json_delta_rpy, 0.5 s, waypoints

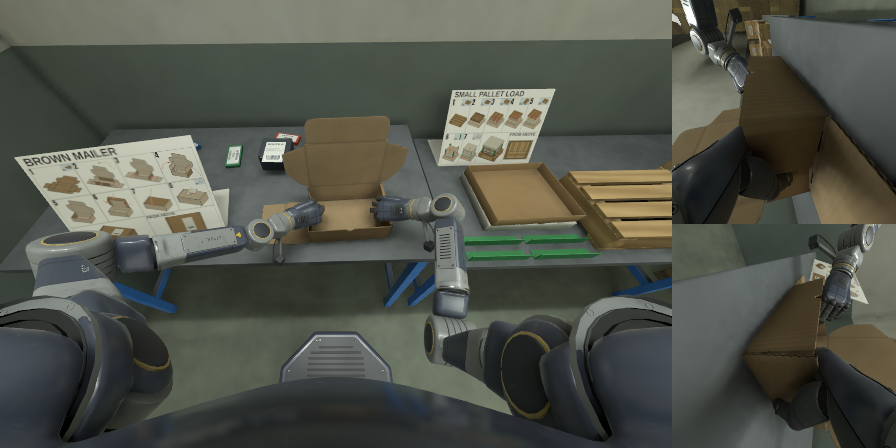R 547 -159 23, 64 6 -77, -6 100 2, 5, tips 14 36 123, 21 56 124, 4 57 123, -13 57 121, -27 59 109. L 546 80 45, 83 -1 -55, -4 100 -9, 0, tips 13 -41 124, 23 -54 125, 6 -54 125, -10 -43 56, -22 -42 51. Base. Head 0 57. Camera 97 1 648, 54 0 -84, 0 -100 0

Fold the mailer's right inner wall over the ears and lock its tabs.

{"right": {"position": {"x": 3.9, "y": -2.1, "z": 7.9}, "rotation": {"roll": 0.2, "pitch": 1.3, "yaw": 2.0}, "grip": 0.04, "thumb": {"thumb_x": 0.2, "thumb_y": 0.7, "thumb_z": 0.1}, "index": {"index_x": 0.0, "index_y": -0.6, "index_z": 0.1}, "middle": {"middle_x": 0.0, "middle_y": -0.4, "middle_z": 0.4}, "ring": {"ring_x": 0.1, "ring_y": -0.1, "ring_z": -0.1}, "little": {"little_x": 0.1, "little_y": 0.4, "little_z": -0.7}}, "left": {"position": {"x": 5.2, "y": -0.3, "z": 5.5}, "rotation": {"roll": 0.2, "pitch": 0.1, "yaw": 0.0}, "grip": 0.03, "thumb": {"thumb_x": 0.2, "thumb_y": 2.0, "thumb_z": 0.2}, "index": {"index_x": -0.2, "index_y": -1.9, "index_z": 0.0}, "middle": {"middle_x": 0.2, "middle_y": -2.0, "middle_z": 0.1}, "ring": {"ring_x": -0.4, "ring_y": 0.5, "ring_z": -0.3}, "little": {"little_x": 0.4, "little_y": 0.0, "little_z": 0.0}}}
